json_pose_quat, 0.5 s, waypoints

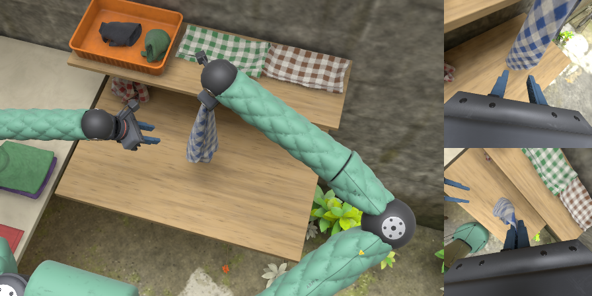R 712 -101 547, 35 12 -93, 83 -49 25, 2. L 652 90 346, 43 -53 -73, -77 -64 1, 39. Base. Camera -19 -317 1705, 45 12 -89, 28 -96 1
{"right": {"position": [0.712, -0.101, 0.547], "rotation": [0.039, 0.845, 0.501, 0.185], "gripper": 0.002}, "left": {"position": [0.652, 0.090, 0.346], "rotation": [0.158, 0.842, -0.395, 0.331], "gripper": 0.039}, "base": [0.000, 0.000, 0.000]}

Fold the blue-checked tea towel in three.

{"right": {"position": [0.717, -0.097, 0.547], "rotation": [0.026, 0.918, 0.353, 0.177], "gripper": 0.005}, "left": {"position": [0.626, 0.097, 0.342], "rotation": [0.167, 0.835, -0.382, 0.360]}}
